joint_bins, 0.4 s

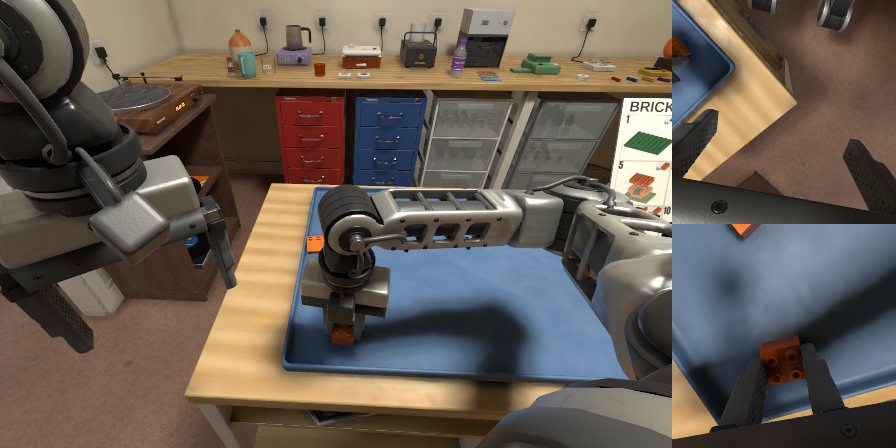R joints 53 57 -65 129 -110 96 111, 327 -203 809, 1 1 -100, -69 -72 -1, 30. L joints 98 13 -76 105 -78 103 -86, 342 -9 997, 0 0 -100, 0 100 0, 110. Torso joints 338. Base. Camera 112 -47 1223, 65 -43 -62, -55 -84 0

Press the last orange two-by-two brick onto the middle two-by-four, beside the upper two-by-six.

132 159 144 147 152 129 120 0 128 128 128 128 128 128 128 255 128 128 128 128
